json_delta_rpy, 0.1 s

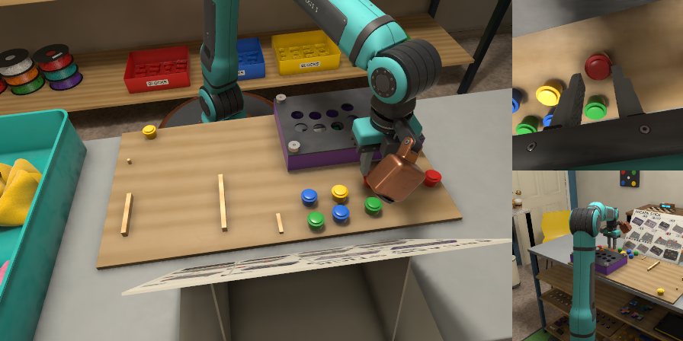R 748 90 68, 0 0 -100, 33 94 0, 31. Camera 1074 -308 610, -61 25 -75, 45 89 -6

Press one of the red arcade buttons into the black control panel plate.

{"arm": {"position": {"x": -0.1, "y": 0.5, "z": -5.4}}}
